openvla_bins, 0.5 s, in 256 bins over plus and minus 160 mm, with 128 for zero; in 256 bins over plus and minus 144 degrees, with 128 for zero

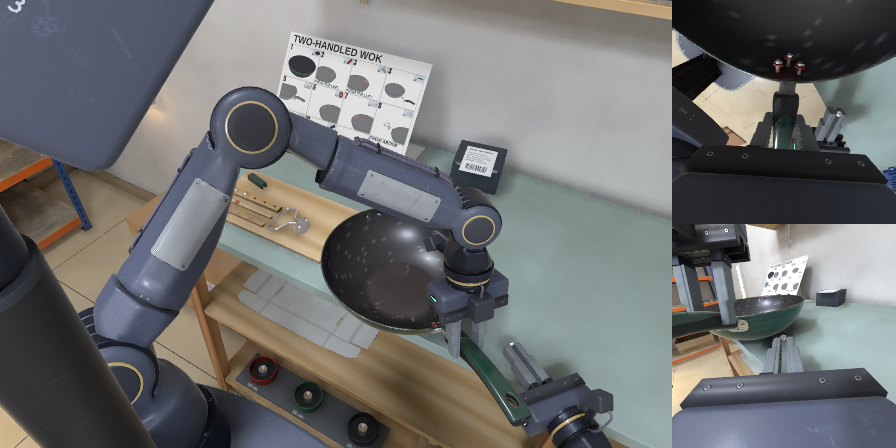R 297 215 783, -33 -61 72, 94 -22 25, 7. L 204 190 741, 10 89 45, 94 -23 25, 31. Base. Camera 746, 0 -74 -67

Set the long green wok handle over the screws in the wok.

130 125 123 126 130 123 10 127 128 127 128 128 128 3 128 128 128
